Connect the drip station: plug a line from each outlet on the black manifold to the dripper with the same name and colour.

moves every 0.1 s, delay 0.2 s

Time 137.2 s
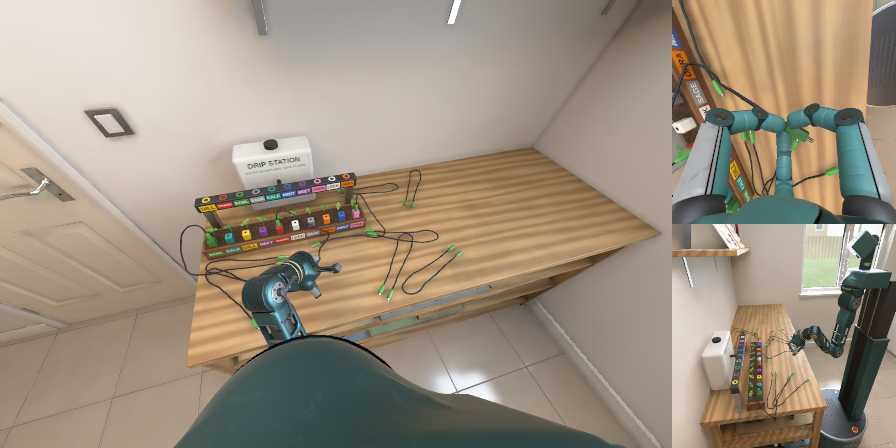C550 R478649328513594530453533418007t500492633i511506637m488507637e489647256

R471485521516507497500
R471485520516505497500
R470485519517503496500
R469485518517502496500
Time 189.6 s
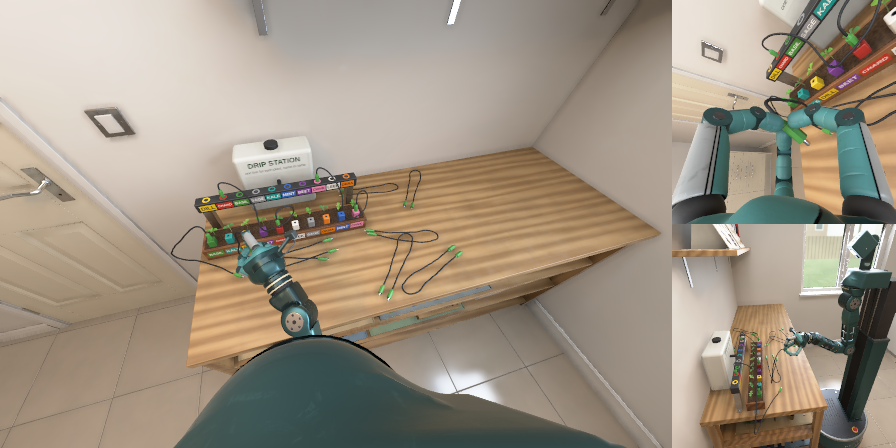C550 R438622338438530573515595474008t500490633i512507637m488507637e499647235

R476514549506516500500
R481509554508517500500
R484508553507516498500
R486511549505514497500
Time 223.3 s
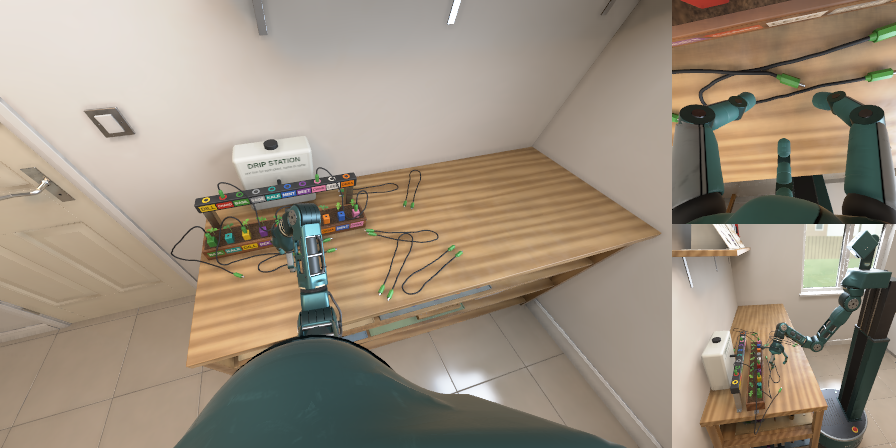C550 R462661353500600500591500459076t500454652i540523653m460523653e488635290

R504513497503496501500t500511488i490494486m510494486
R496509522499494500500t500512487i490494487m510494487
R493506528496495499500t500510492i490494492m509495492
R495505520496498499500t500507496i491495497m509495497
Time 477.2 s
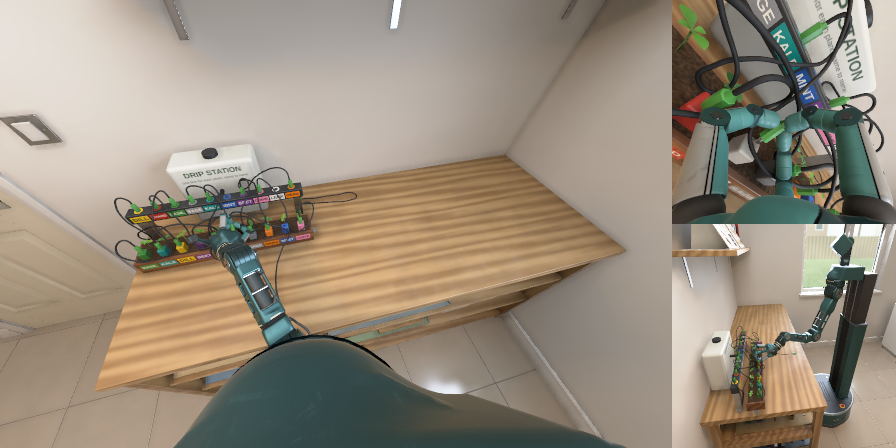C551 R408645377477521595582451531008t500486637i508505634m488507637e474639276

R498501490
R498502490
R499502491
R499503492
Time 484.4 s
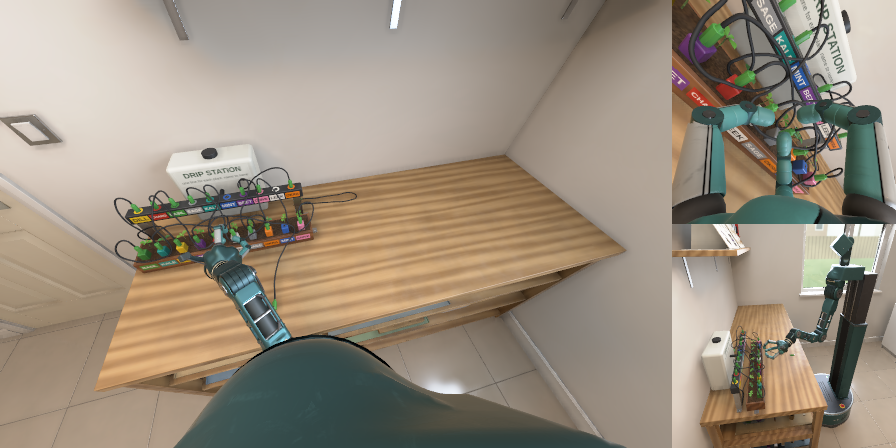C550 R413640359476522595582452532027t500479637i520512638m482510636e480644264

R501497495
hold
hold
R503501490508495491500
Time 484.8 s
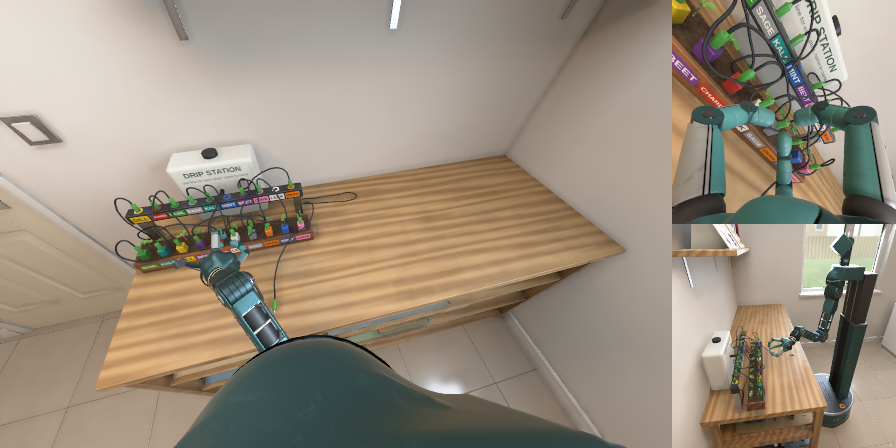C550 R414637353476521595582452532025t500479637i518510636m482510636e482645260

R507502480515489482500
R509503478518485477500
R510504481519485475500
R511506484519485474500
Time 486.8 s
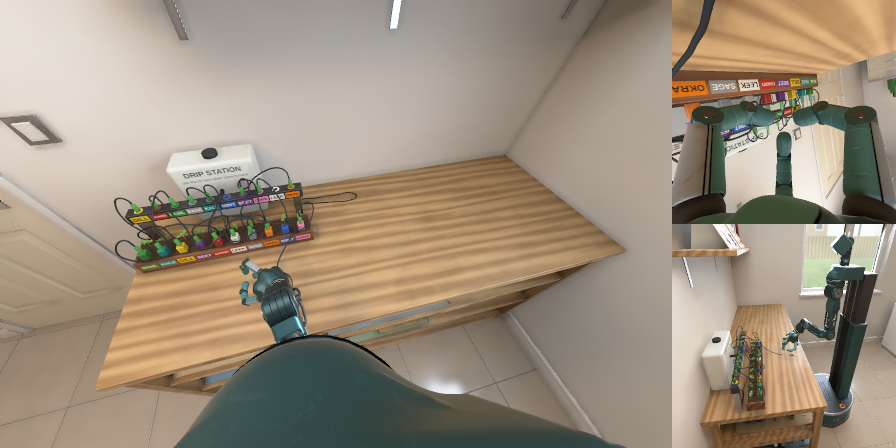C550 R433649328420545540440444443025t500479637i518510636m482510636e496647244

R509507492509478474500
R509508492508477474500
R510508492507477473500
R509509493506477473500
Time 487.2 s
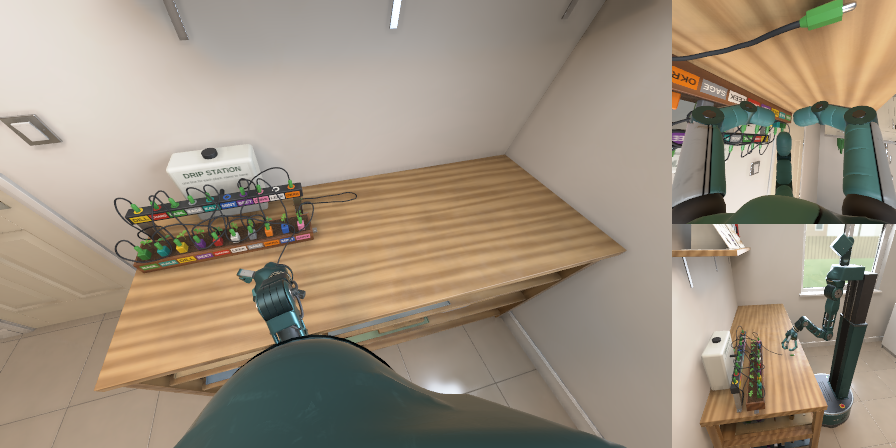C550 R438653324433570524447477419025t500479637i518510636m482510636e493647249

R509509492505476474500
R509510492503476474500
R509510492502476474500
R509511493501477475500
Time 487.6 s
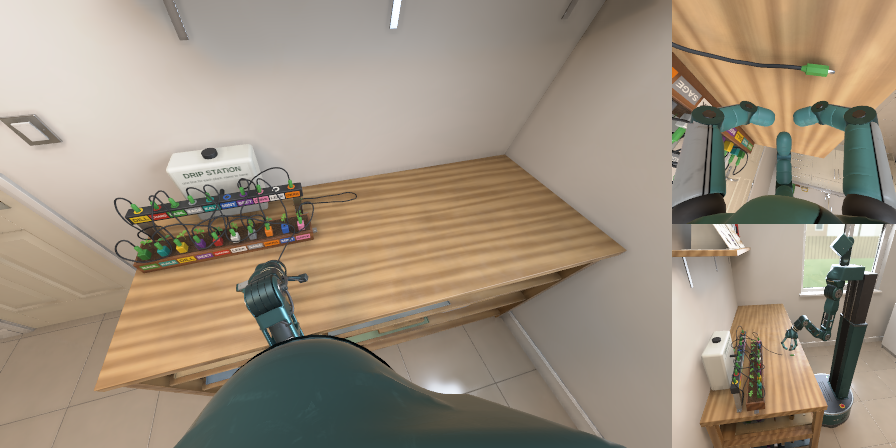C550 R443657321458590511474500403025t500479637i518510636m482510636e490647253

R508511493500479478500
R506510494499483483500
R503508496498488488500
R502508498498493492500
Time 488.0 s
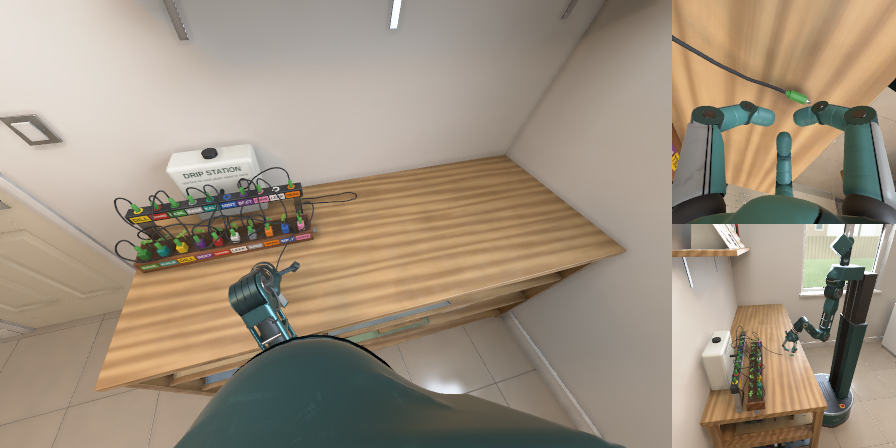C550 R447662317489599504507504400025t500479637i518510636m482510636e487646256

R501508499498496495500
R501506500498499497500
R500502500499500499500
hold
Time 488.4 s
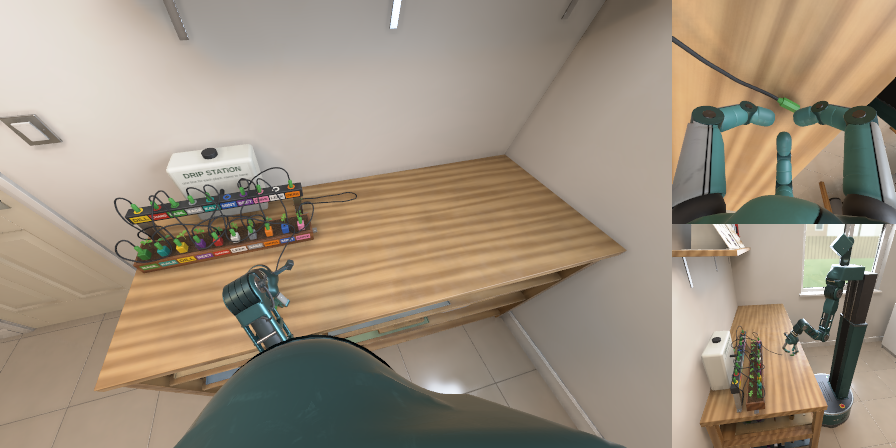C550 R448666316500600500517500401025t500479637i518510636m482510636e486646257

hold
R502509505
R504518509500499500500
R504519508
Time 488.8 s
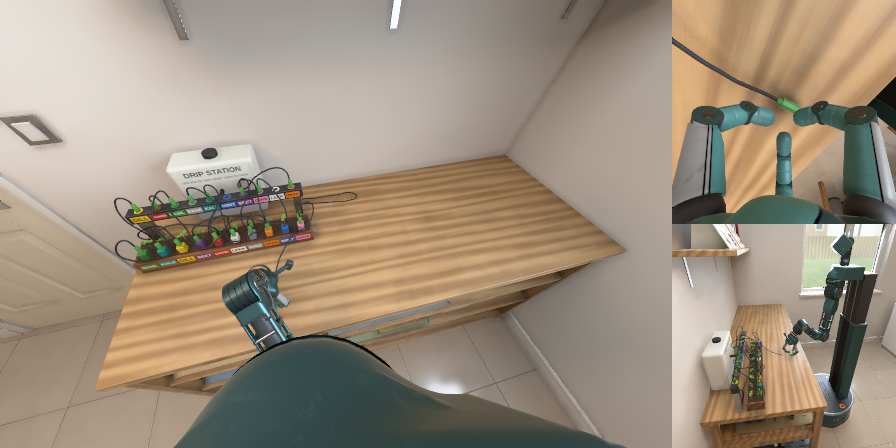C550 R448666317500600500517500401025t500479637i518510636m482510636e485646258

R502515504
R501512502
R500509501
R500505500
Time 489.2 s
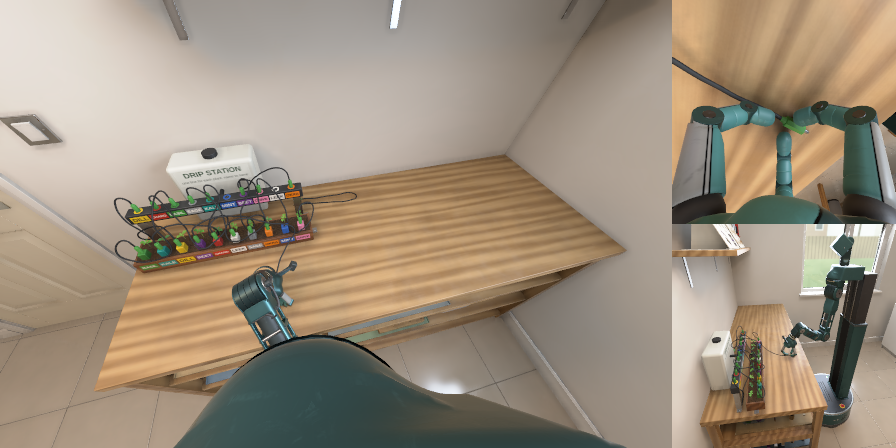C550 R449674319500600499518499402025t500479637i518510636m482510636e487646256

R500504499
hold
hold
Rt500500502i498499500m502499500
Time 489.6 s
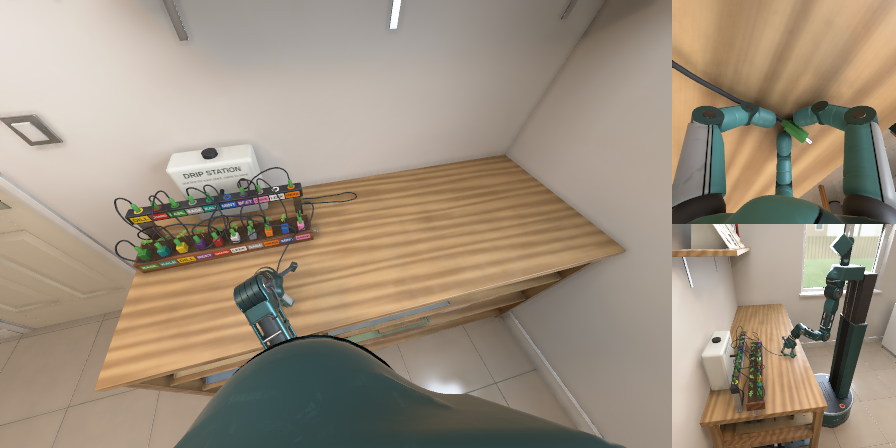C550 R449675320500600500518500402024t500481635i518510636m482510636e488647255

Rt500502502i496498500m504498500
Ri496498500m504498500
Rt500497502i496497500m504498500
Ri496497500m504498500
Ri500500499m504498500
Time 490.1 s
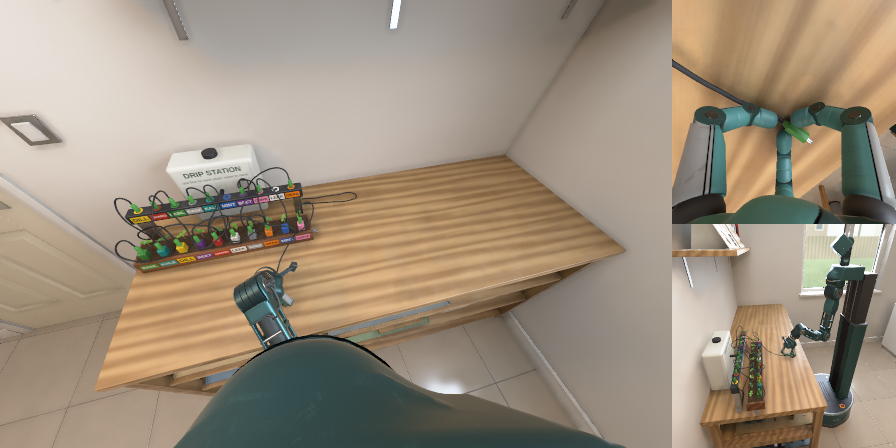C550 R449675320500600500518500402018t500483635i515509637m485508636e488647255

Rt500500501i497498498m502499498
Rt500505499i492495494m507496494
Rt500509496i486492489m513493489
Rt500511495i483490487m516491487
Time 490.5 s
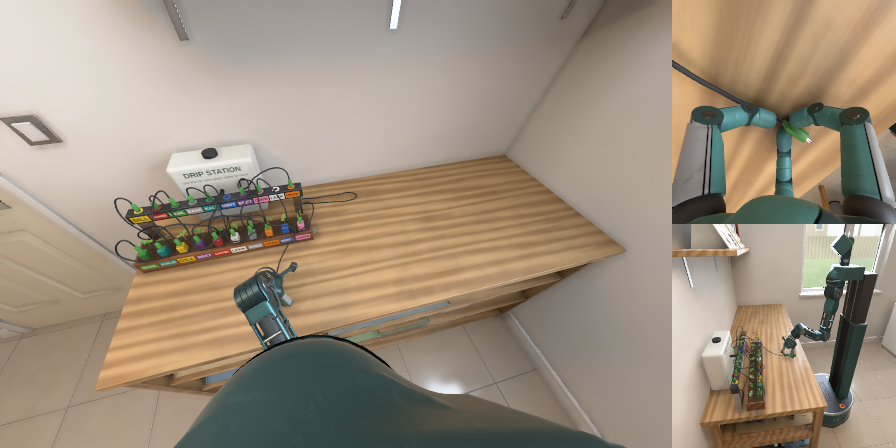C550 R449675320500600500518500402016t500482634i514508636m487507636e488647255

Rt500510495
Rm516491488
Rt500504499i483490488m517490488
hold
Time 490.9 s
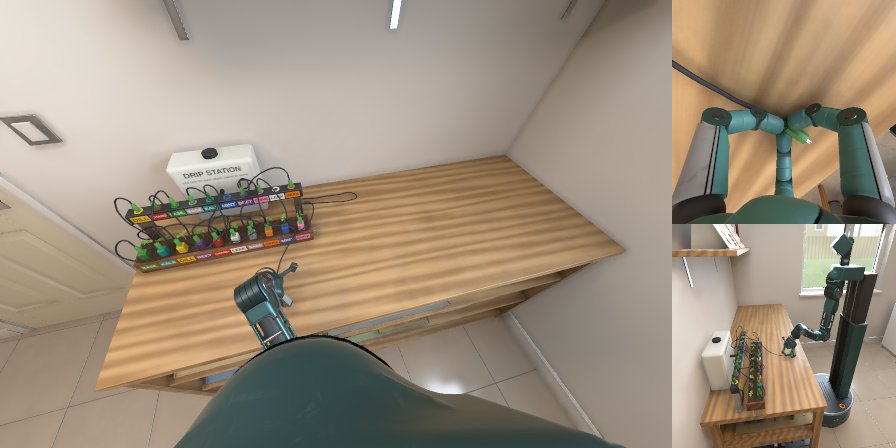C550 R449675320500600500518500402008t500491630i512507635m488507635e488647255

hold
R500498500t500505498i482490487m518490487
R500494500
R500488500i481489486
R500484500t500506496i481489485m519489485
R500480500
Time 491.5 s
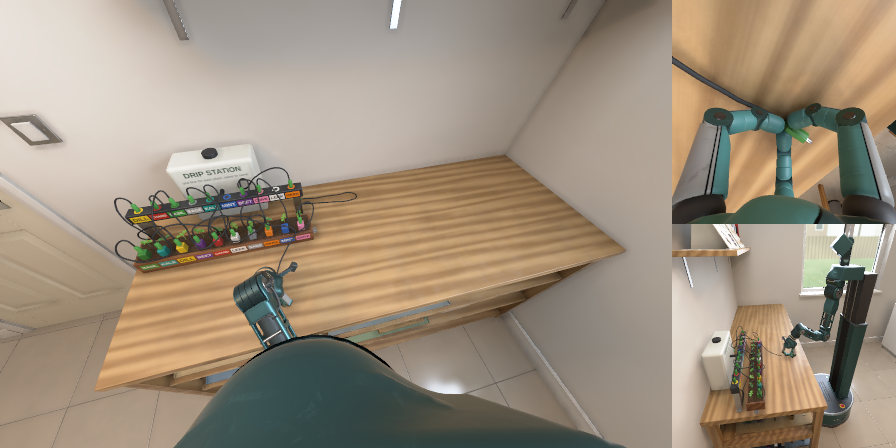C550 R449674319500600499518499402008t500491632i512507636m488507636e488647256

R500479500
R500486500i480489485
hold
hold
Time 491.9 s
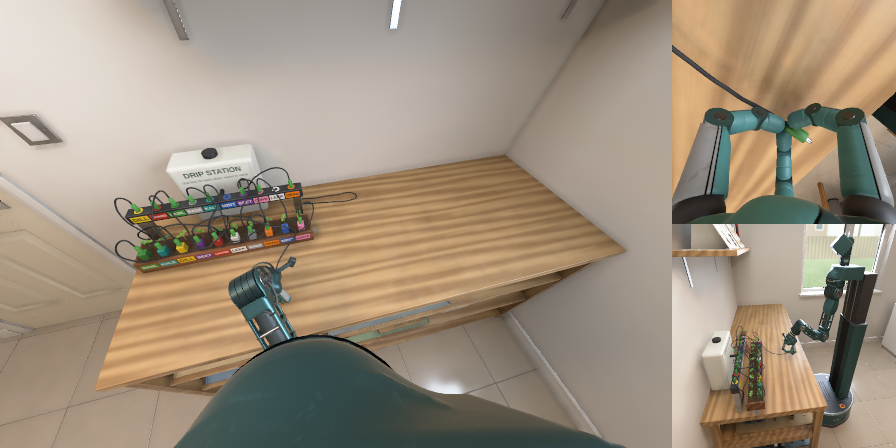C550 R449667319500600500518500402008t500491633i512507637m488507637e485646259

Rt500507495
R502498501501501501500m520489484
R513490509507505504500
R524481517514509507500i480488484
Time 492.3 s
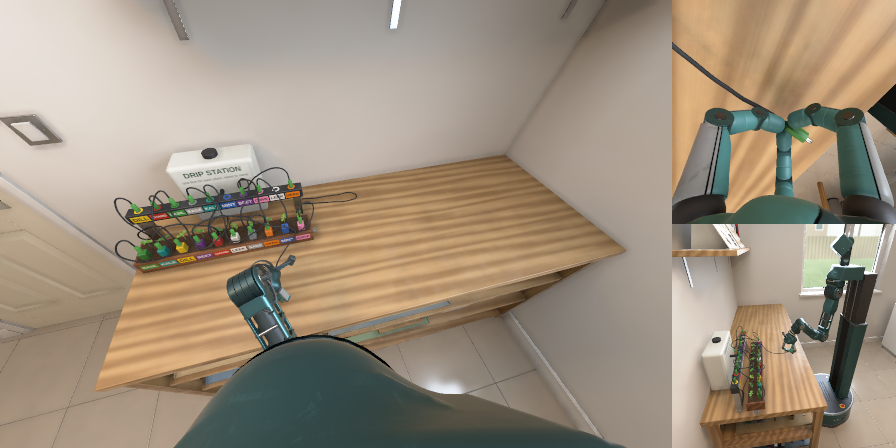C550 R449665319500600500518500402007t500492633i512507637m488507637e485646260

R531476521519511508500
R532475521520511508500
R532474521521510506500
R532474522521510505500
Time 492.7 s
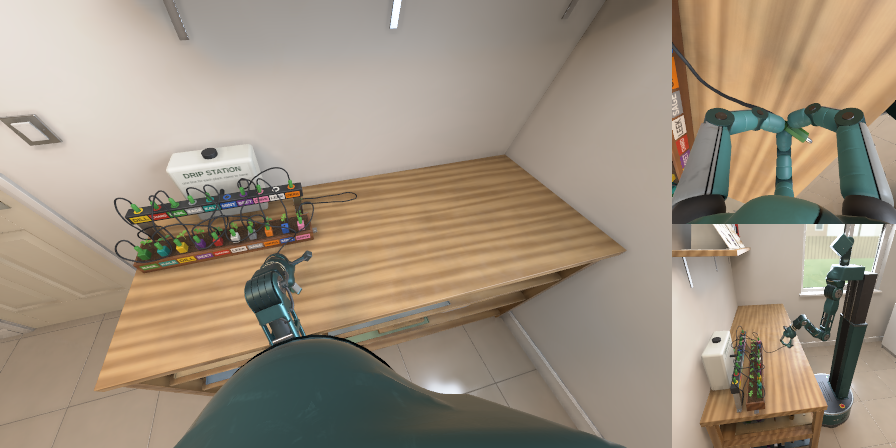C550 R459657327491597521504522402007t500492633i512507637m488507637e489647255

R531475523520510504500
R529475523520509503500
R526473525521507501500
R523472527522506501500
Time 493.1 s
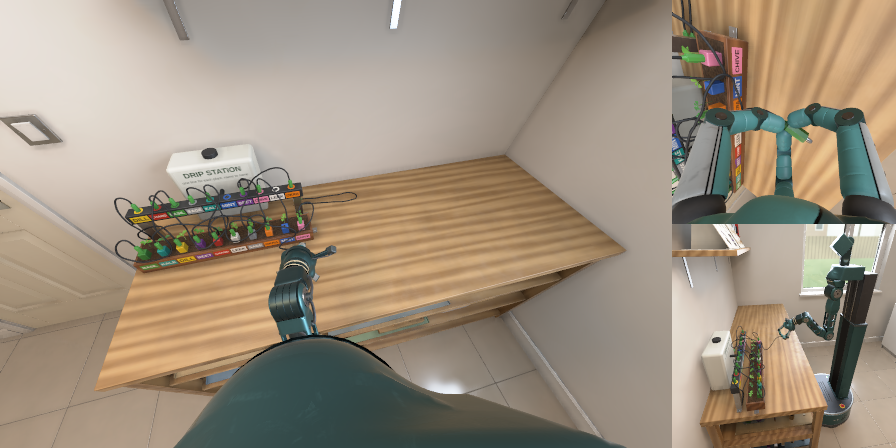C550 R473645338489586550488549414007t500492633i512507637m488507637e494647247

R517471529521505500500
R512471530521503499500
R506470533521500498500
R502470534521498498500
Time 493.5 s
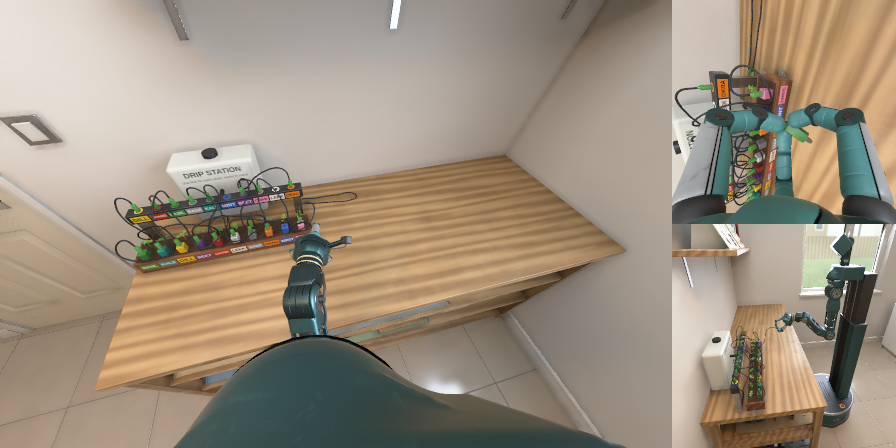C550 R481633350494566574481572434007t500492633i512507637m488507637e495647245

R496470534521497498500
R490471533520495497500
R482473531518493497500
R475478527517491497500
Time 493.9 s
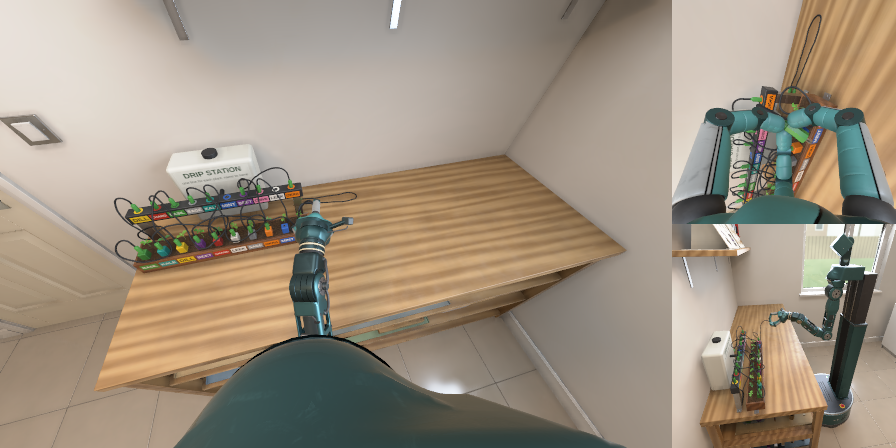C550 R481619365493542591485589458007t500492633i512507637m488507637e494647250

R466488519514488496500
R460497512511486496500
R463501513509488497500
R469502519507490497500
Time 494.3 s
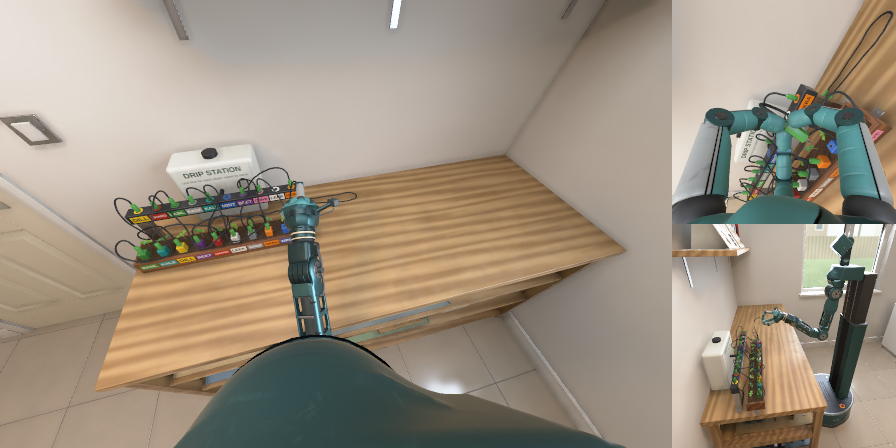C550 R469612375480522596495597477007t500492633i512507637m488507637e492646258

R472503526506491497500
R474503533505490496500
R476503539504491496500
R478504542502493497500
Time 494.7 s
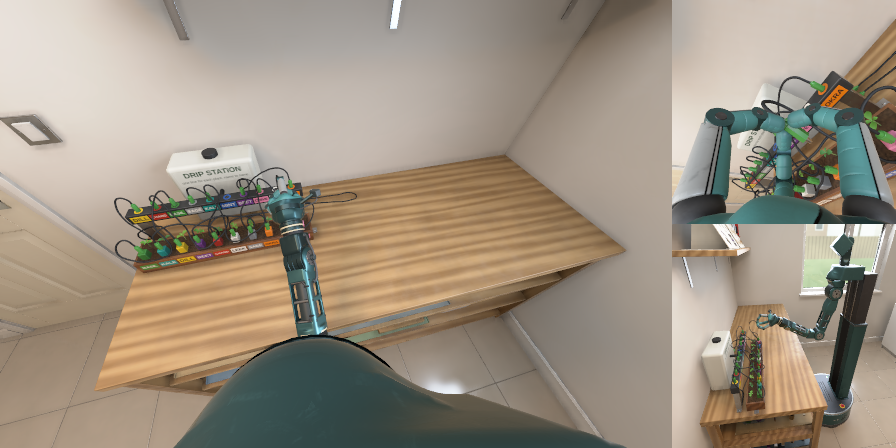C550 R455612384467513594502599487007t500492633i512507637m488507637e490645266

R480505542499495498500
R481508542495496498500
R482510537494498498500
R486511529494499499500
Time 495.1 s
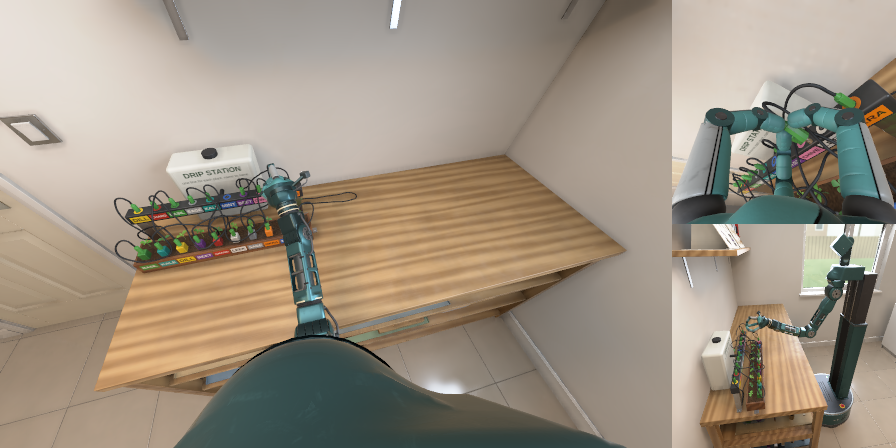C550 R446614402459513590508599489007t500492633i512507637m488507637e486639283

R491509518495499499500
R496504508
hold
hold
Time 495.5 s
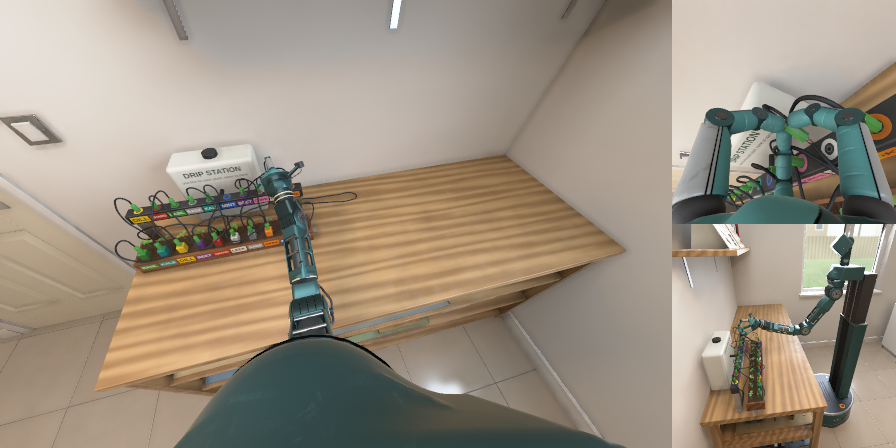C550 R441618412457521588510598482007t500492633i512507637m488507637e483631295

R499501501
R499504500500501500500
R500509499500502499500
R502514498500503499500
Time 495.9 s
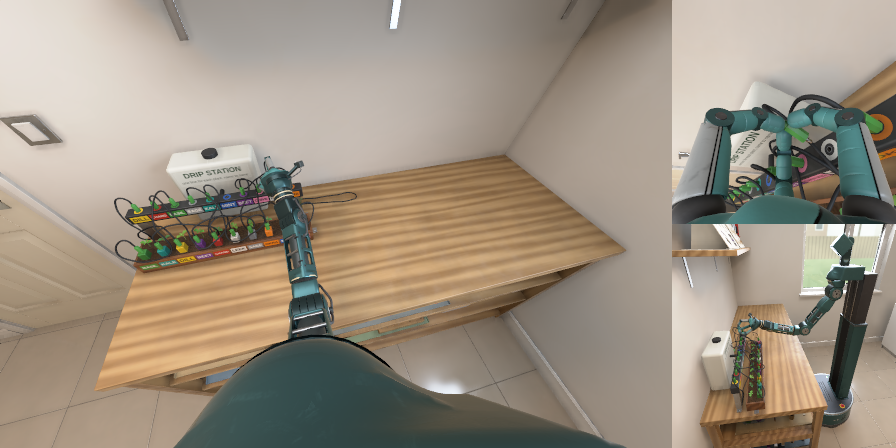C550 R441618413458521588510598482007t500492633i512507637m488507637e483631295

R503515497500503500500
R504513497500503500500
R503512497
R501510496
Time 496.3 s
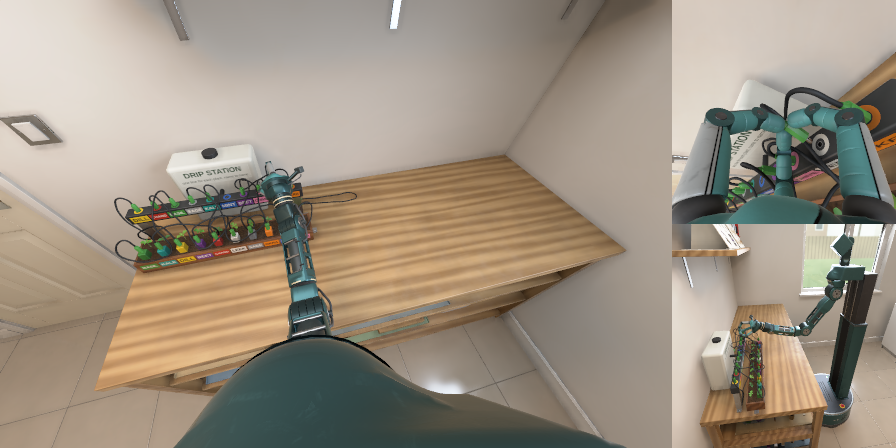C550 R441622412461521590510598482007t500492633i512507637m488507637e482632294

R496506494500499500500
R492504493500498500500
R490502492500497500500
R490501493500497499500
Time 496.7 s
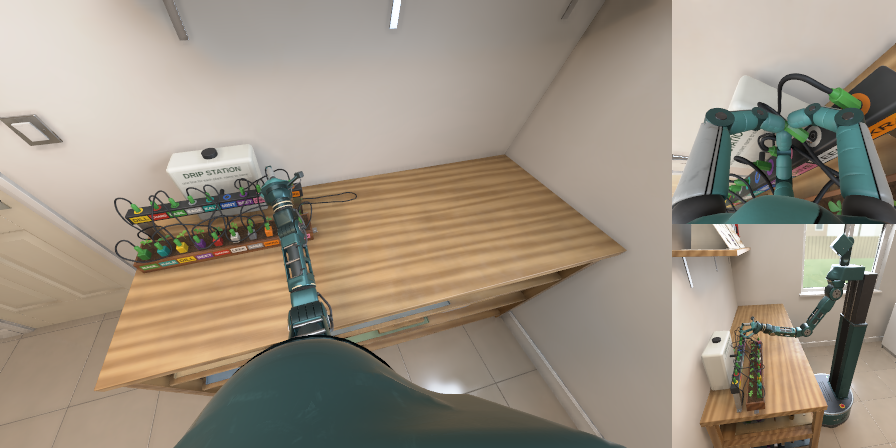C550 R441624409461521590510598482007t500492633i512507637m488507637e482634291

R491501495500498499500
R496501500
R503500507500501500500
R508499512500502500500
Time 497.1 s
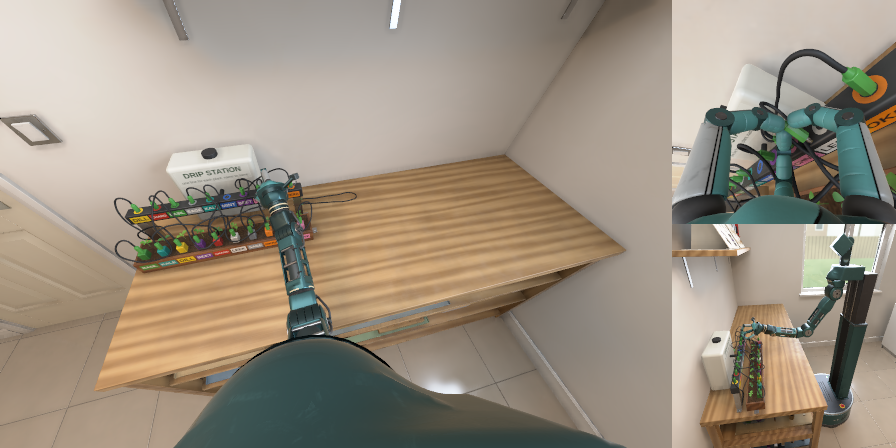C550 R437625407458521588511598482007t500492633i512507637m488507637e482634290

R510500514500504500500
R508501513
R504501509500502500500
R502501505
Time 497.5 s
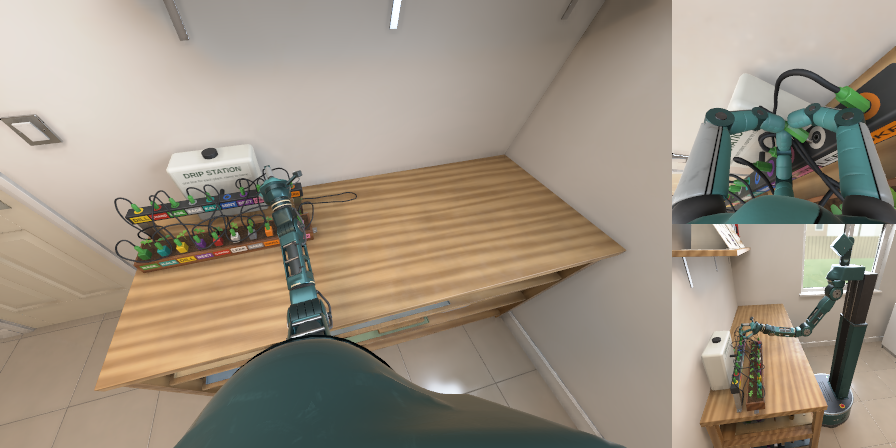C550 R440625411461521590510598481007t500492633i512507637m488507637e482633293

R501501504
hold
R502501503
hold
